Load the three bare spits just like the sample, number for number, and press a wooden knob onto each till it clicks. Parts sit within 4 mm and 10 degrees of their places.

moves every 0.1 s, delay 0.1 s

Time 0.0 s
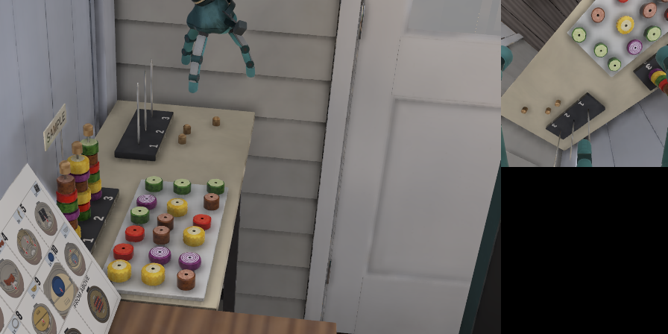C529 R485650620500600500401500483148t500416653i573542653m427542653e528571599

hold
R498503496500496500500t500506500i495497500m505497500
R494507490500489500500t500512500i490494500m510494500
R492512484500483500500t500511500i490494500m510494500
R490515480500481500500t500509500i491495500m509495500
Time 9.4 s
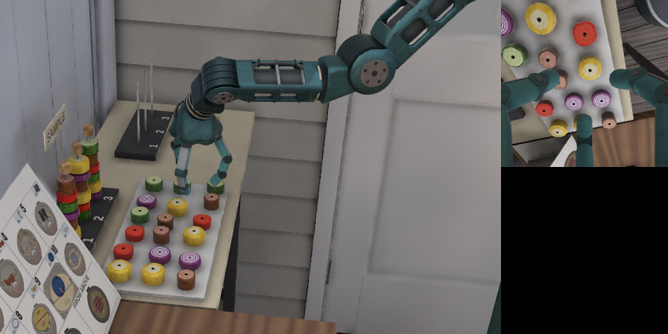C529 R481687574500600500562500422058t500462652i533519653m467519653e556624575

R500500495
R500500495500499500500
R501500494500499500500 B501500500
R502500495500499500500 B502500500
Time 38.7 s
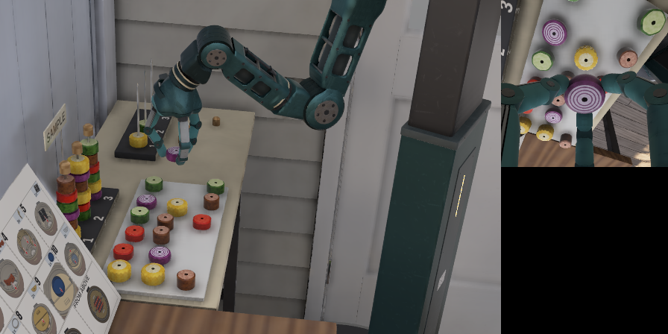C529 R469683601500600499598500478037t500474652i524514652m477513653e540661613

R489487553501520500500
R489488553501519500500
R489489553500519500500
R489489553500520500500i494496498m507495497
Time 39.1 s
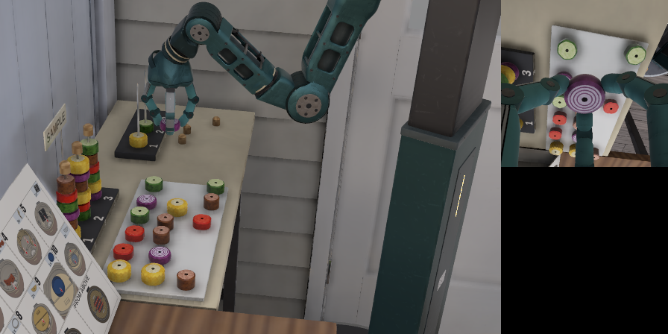C529 R464678624500600499587500451037t500474652i524514652m477513653e533659618

R488490554501520500500
R488490555501519500500
R489491555501519500500i494496498m507495497
R489491555501518500500i494496498m507495497
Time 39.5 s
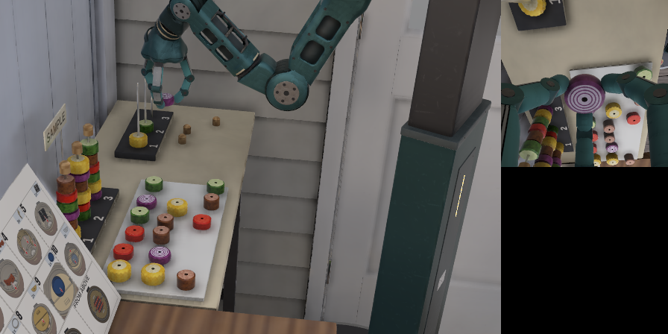C529 R459674646500600499570500429037t500474652i524514652m477513653e524655625

R488492555501517500500i494496498m506495497
R488493556500517500500i494496498m506495497
R488494556500516500500i494496498m506495497
R488495556501515500500i494496498m506494497
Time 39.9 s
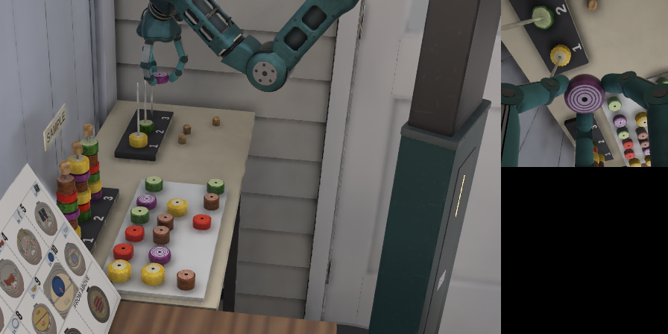C529 R454671670500600499551499414037t500474652i524514652m477513652e515648636

R489496555501514500500i494496498m506494497
R489498555501513501500i494496498m506494497
R488500555501512501500i494496498m506494497
R489502553501510500500i494496498m506494497
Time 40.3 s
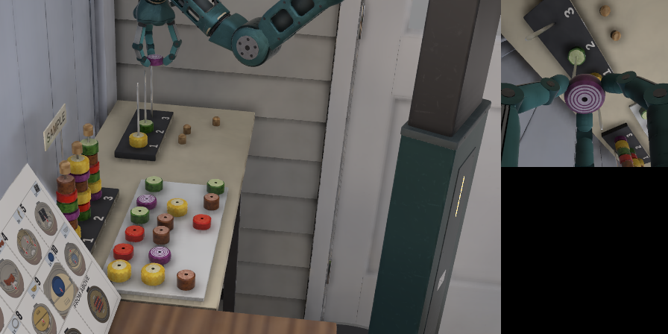C529 R448670693500600499533499406037t500474652i524514652m477513652e507639648

R491505542501508500500i494496498m506494498
R493506529501505501500i495496498m506494498
R496504515501502501500i495496498m506494498
Ri495496498m506494497
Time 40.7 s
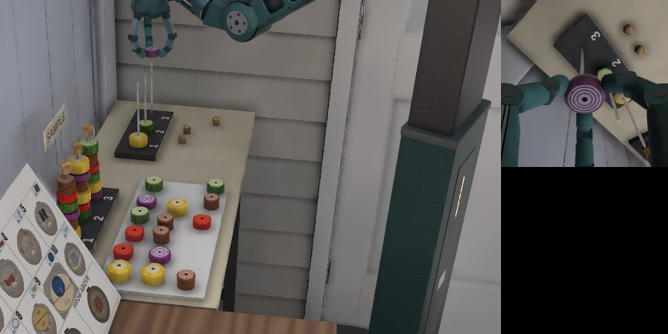C529 R445672707500600500525500403037t500474652i524514652m477513653e504631655

Ri495496498m506494497
Ri495496498m506494497
Ri495496498m506494497
Ri495496498m506494497
R500501500t500505498i496496498m505495497
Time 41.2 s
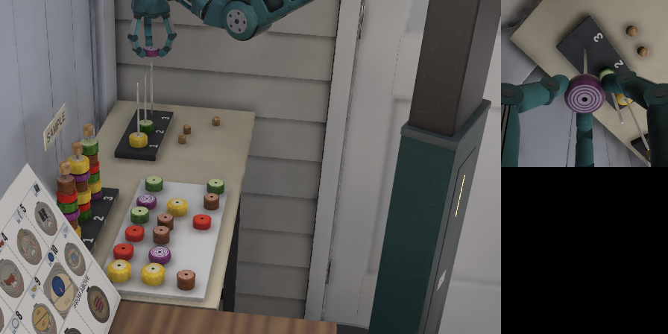C529 R445672706500600500525500403037t500474652i524514652m477513652e504631655

R501503499i496496499m504495498
R501506499i497497498m504495498
R500508500t500504499i497497499m504496499
R500513500i497497499m504496499
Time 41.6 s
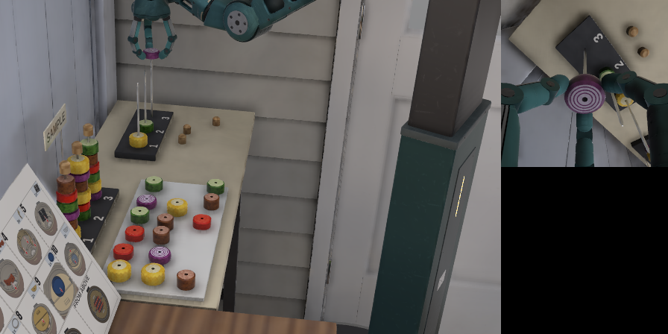C529 R445674706500600500526500403037t500474652i525514652m477513652e504632655

R500518500i497497499m504496498
R501523500500500502500i497497499m504496498
R501526500501500505500i498497499m503496498
R502527499503500510500i498497499m503496498
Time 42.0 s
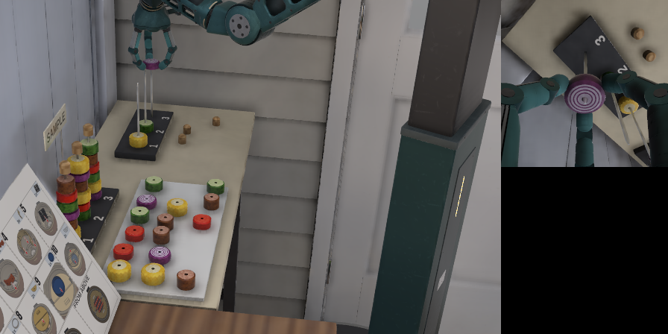C529 R446684706497600500526501403038t500473653i525514652m477513652e507635654

R502526499505500514500i498497499m503496498
R503526499505500517500i497497499m503496499
R503526500505500518500i497497499m503496499
R504527500505500518500i498497499m503496499
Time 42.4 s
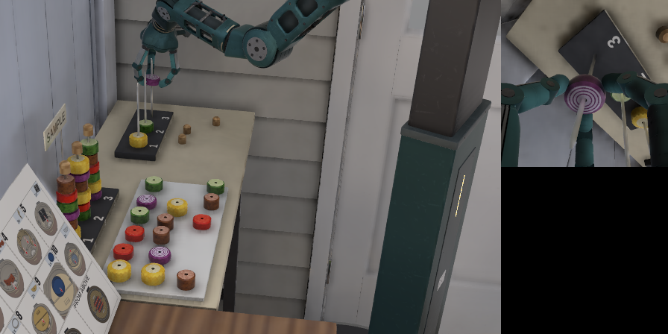C529 R446694706475597507524513404038t500473653i525514652m477514652e519647648

R504527499506500518500i498497499m504496498
R503529499504500514500i498497499m504496498
R502532500502500507500i498497499m504496498
R501529500m503495498
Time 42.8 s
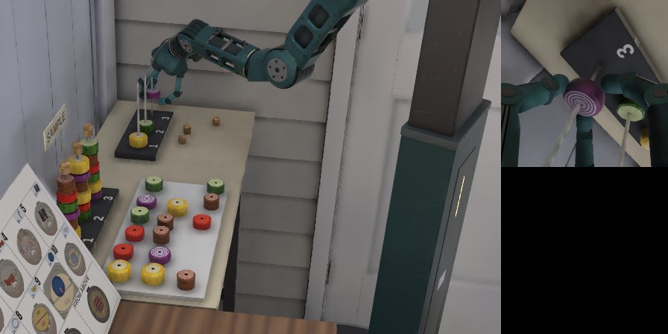C529 R446706706457589512521522405037t500473653i524514652m477514652e528653643

R501523500m503495499
R501514500m503495499
R501507500m503495499
Rm504495499
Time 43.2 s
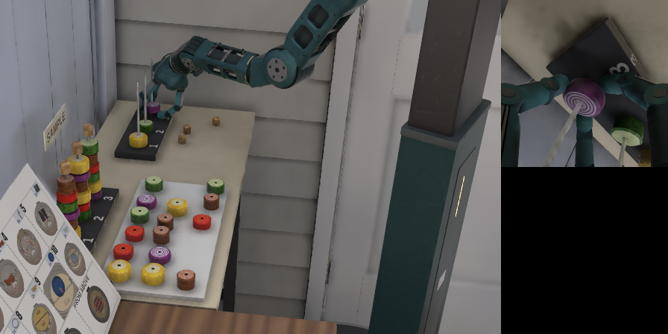C529 R446712706456589512521523405037t500473653i523514652m477514653e527653644

Rm504495498
Rm504495498
Rt500502499i499500500m502498499
Rt500501500m499500500
R502499499t500499500i501501500
Rt500498500i502501500m498501500
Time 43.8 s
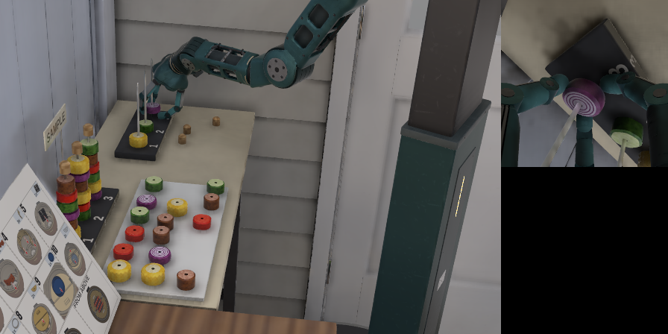C529 R447712706457589512521523405039t500472653i524514652m476514653e527653644

R501498500t500498500i503502500m498501500
R501496500t500498500i503502500m498501500
R502489500t500493499i506504500m494503499
R502478500
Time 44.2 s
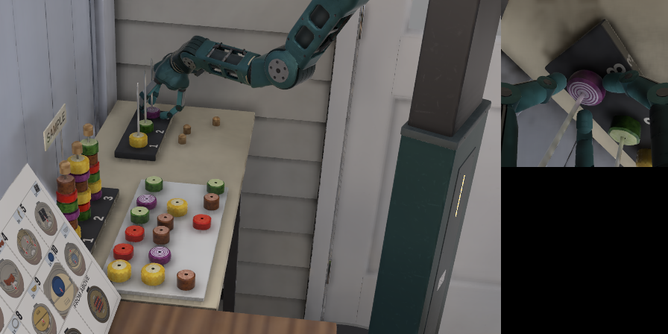C529 R447711706457589512521523405046t500468653i527516652m473516653e528654643

R501464501499500498500m496502500
R500451501498499494500t500499500
R498443501497498491500
R497441500497497488500
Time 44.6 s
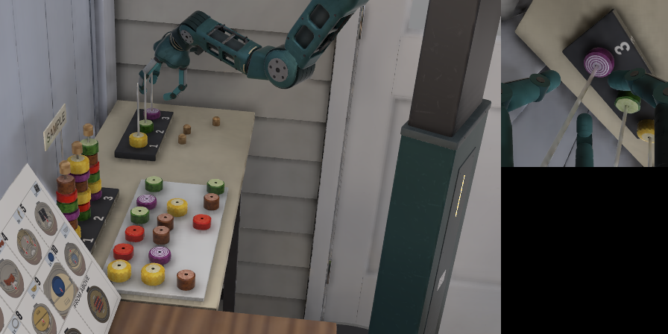C529 R448692706463592510523519405055t500464652i531518652m469518653e526652645

R498444498497497487500i500500501
R500449493497497488500
R505464480496496488500
R511482463496496487500
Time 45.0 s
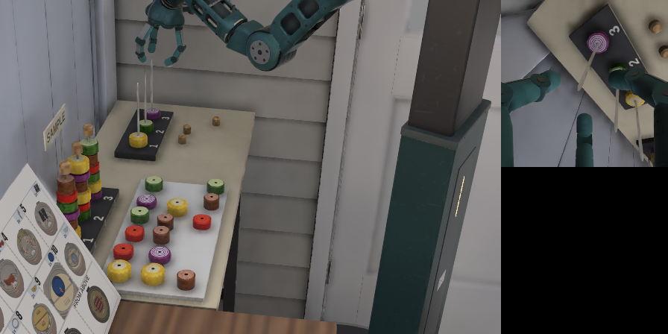C529 R449672702479598505530511405055t500464652i531518653m469518653e516645649

R515499451497495486500
R517510447498495485500
R518516447498495488500
R518519448498495494500
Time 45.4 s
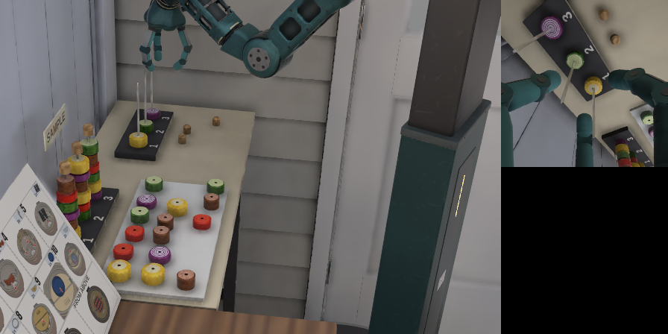C529 R456674681498600501538502407055t500464652i531518653m469518653e516649640

R519521448499494498500
R520522448500494499500
R520522449500495499500
R519522449499495500500
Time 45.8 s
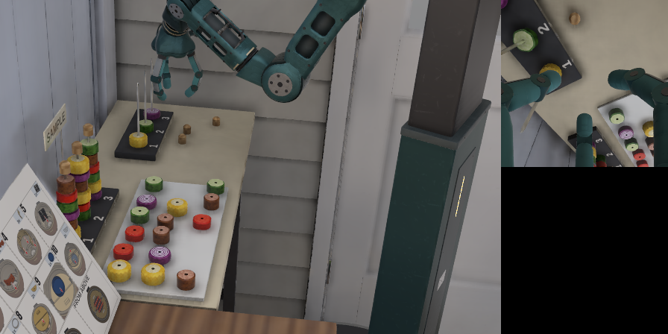C529 R465683660500600501545501411055t500464652i531518653m469518653e529657628

R519523449499494500500
R520523450499494500500
R520523450499495500500
R520523450499495499500
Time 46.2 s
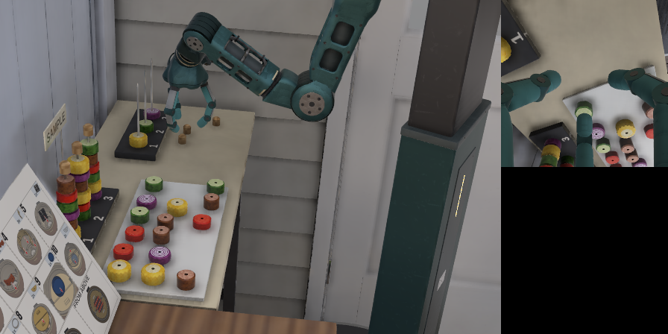C529 R473692639499600500552501415055t500464652i531518653m469518653e543662620

R520523449500495499500
R520523450500496500500
R520522450499496500500
R520522450499497500500
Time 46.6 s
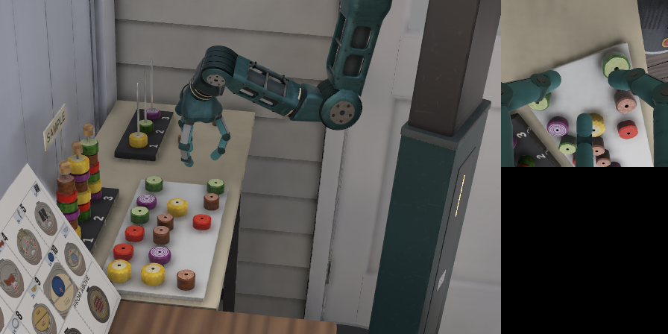C529 R482702618500600501558501418055t500464652i531518653m469518653e554664617

R518520456499497500500
R514515466
R509509479
R504504491
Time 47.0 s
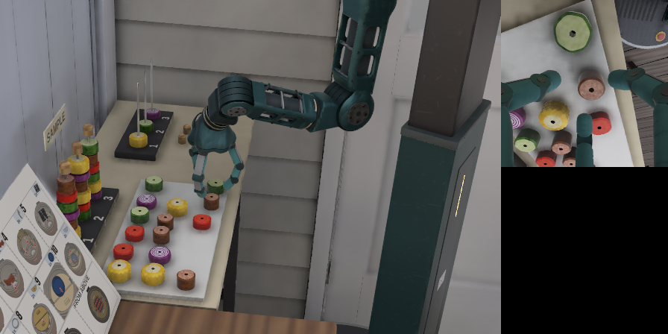C529 R489708603499600501560501420055t500464652i531518653m469518653e557664617

hold
hold
R500506500t500502500i497498500m503498500
R500511500t500505500i495497500m505497500
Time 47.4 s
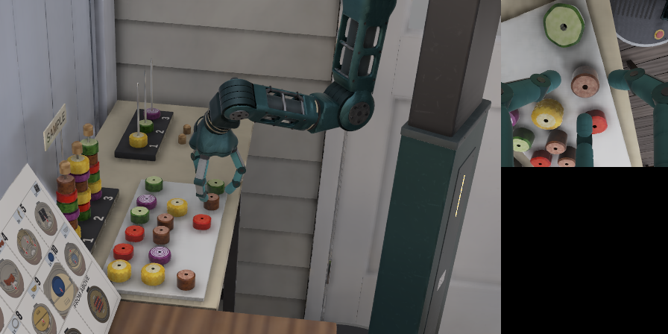C529 R489709603500600500560500420054t500465652i531518653m469518653e558664617

R500513500
R500512500t500505500i495497500m505497500
R500510500t500505500i495497500m505497500
R500508500t500505500i495497500m505497500
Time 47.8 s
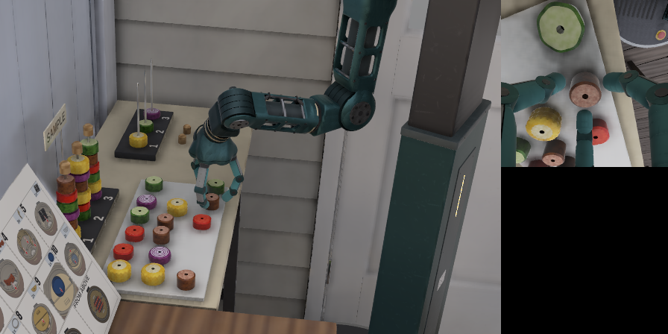C529 R489714603500600500560500420041t500471652i525514653m475514653e558664618

R499505500t500505500i495497500m505497500
Rt500505500i495497500m505497500
R500500500t500505500i495497500m505497500
Rt500505500i495497499m505497499
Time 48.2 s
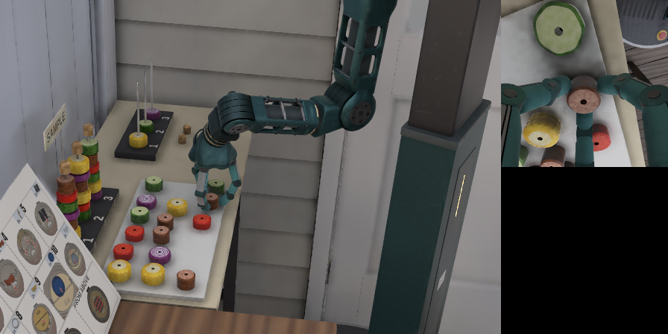C529 R489716603500600500560500420029t500477653i520511653m480511653e558664618

Rt500502499i496497498m504498498
Rt500505498i492495496m508495496
R500498500t500505497
R500487500m507496497
R499473501
